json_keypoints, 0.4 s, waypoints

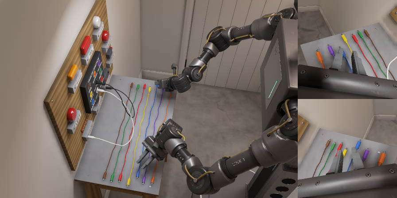R 582 -268 937, 59 -49 -64, -77 -59 -26, 23. L 573 221 929, 52 56 -65, 79 -60 11, 23. Base. Camera 427 861 2198, 11 -62 -78, -98 -20 1
{"right": {"points": [510.4, -209.2, 1014.2, 598.1, -255.2, 943.0, 565.2, -280.3, 931.8]}, "left": {"points": [511.0, 154.0, 1006.6, 589.8, 208.4, 931.2, 555.9, 234.3, 926.6]}, "base": [0.0, 0.0, 0.000]}

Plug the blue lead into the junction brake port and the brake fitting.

{"right": {"points": [564.6, -194.0, 976.2, 610.4, -276.4, 899.0, 569.1, -287.9, 898.7]}, "left": {"points": [556.6, 128.3, 975.0, 601.3, 211.2, 897.7, 559.9, 222.4, 897.6]}, "base": [0.1, 0.0, 0.000]}
